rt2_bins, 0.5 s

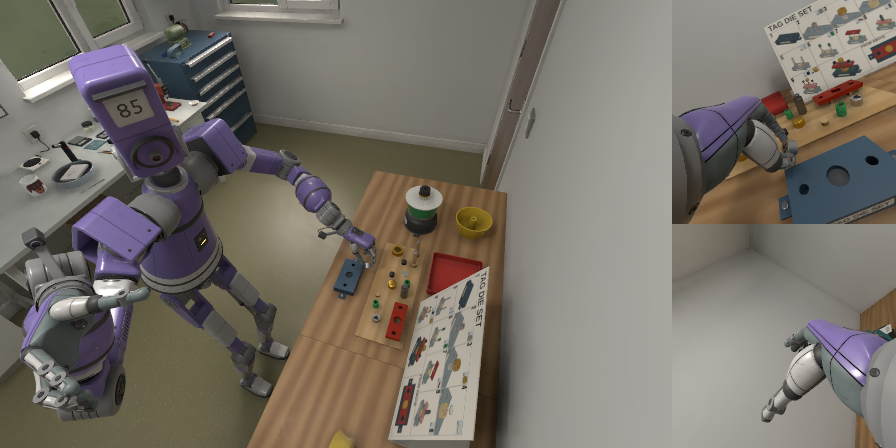R 410 -428 667, 97 20 16, 19 -98 8, 96, tips 15 -12 123, 21 106 124, 4 106 125, -13 107 122. L 524 206 46, 30 -22 -93, -95 -1 -30, 11, tips 15 -28 124, 15 -63 125, 6 -45 63, -10 -43 55. Base. Camera 728 -493 1009, -28 63 -72, 94 34 -7

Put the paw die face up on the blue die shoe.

0 128 128 128 128 128 128 0 128 128 128 128 128 128 128 128 128 128 128 128 114 116 132 188 130 89 255 128 128 128 128 128 128 128 128 128 128 128 128 128 128 128
